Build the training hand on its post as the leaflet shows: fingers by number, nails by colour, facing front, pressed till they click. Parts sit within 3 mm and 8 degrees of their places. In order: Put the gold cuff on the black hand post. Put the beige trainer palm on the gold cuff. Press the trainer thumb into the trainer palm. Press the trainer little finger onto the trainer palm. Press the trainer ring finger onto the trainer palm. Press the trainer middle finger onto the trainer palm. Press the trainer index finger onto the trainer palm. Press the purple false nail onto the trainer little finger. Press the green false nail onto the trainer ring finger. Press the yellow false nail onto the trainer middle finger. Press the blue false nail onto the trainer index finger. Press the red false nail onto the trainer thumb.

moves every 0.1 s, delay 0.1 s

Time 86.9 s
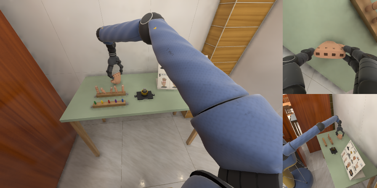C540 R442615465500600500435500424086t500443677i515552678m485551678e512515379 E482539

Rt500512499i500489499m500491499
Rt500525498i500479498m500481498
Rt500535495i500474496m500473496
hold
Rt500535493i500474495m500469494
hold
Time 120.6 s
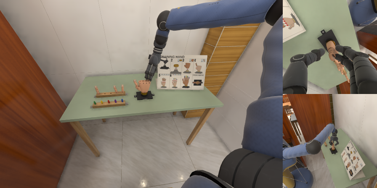C540 R518595417479597491455483412030t500473677i515526678m485526678e622495359 E482539

R499495499
R500484499
R500472499
R493463499e490481495
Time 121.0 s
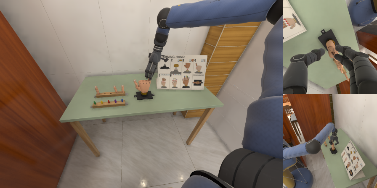C540 R518591417479597491455482412030t500473677i515526678m485525678e622494358 E482539

R483463500501500498500e480478499
R466481501502499497500e467484510
R453504502502498496500e457493520
R448518503502498496500e453499523
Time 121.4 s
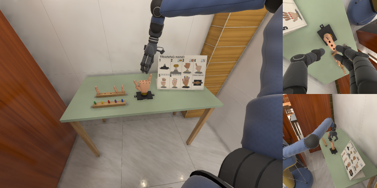C539 R508581418481598493455485412030t500473677i515526678m485525678e614486358 E482539

R448521502502498497500e454503522
R449520500502499498500e454504520
R450520500503499498500
R450522500503498497500
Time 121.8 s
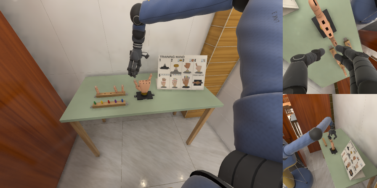C540 R486590420487599495457490410030t500473677i515526678m485525678e592485367 E482539

R452525501503498497500
R457532501503498497500e454513516
R465538500503499498500e461517515
R479541499502499499500e476522514
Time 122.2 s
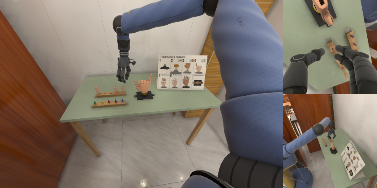C540 R467603421493600498459495409030t500473677i515526678m485525678e571488374 E482539

R493541499e490525513
R499534499
R500525499
R500513499
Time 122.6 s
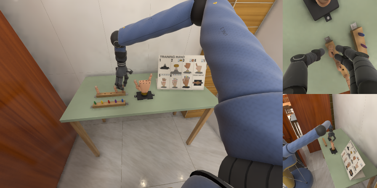C540 R463619421493600499460496409030t500473677i515526678m485525678e563497379 E482539

R500503499501500500500
hold
hold
R498505499t500505500i500496500m500496500
